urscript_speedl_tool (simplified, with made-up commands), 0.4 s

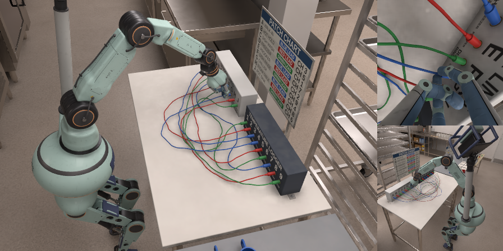R 173 980 1262, 41 91 10, 88 -42 22, 15, tips 0 28 100, 9 -2 146, -8 -2 146. Base. Camera 1037, 0 68 73, 100 0 0

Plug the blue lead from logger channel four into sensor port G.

speedl(in_tool([-0.001, 0.006, 0.001, 0.00, 0.00, 0.00]), a=5)
rq_move(211)
set_thumb([0.000, 0.000, 0.002])
set_index([-0.002, 0.018, 0.001])
set_middle([-0.002, 0.022, 0.002])
set_base([0.000, 0.000, 0.000])
